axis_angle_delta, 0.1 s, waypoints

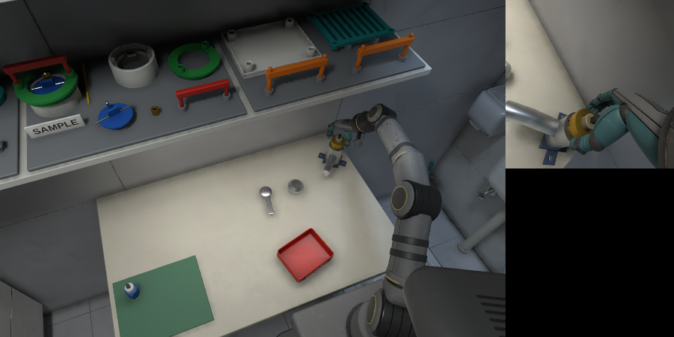R 629 -180 111, -1 0 -100, 93 38 -1, 54, tips 13 6 104, 18 72 106, 3 72 106. Base. Camera -10 374 1053, 54 -21 -81, -34 -94 1

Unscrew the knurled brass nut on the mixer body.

position: -0.2 -0.1 -0.1; rotation: -0.01 0.01 -1.00 33.5; gripper: 5.4; thumb: 0.0 0.0 0.0; index: 0.0 0.0 -0.1; middle: 0.0 0.1 -0.1
base: 0.0 -0.1 0.0
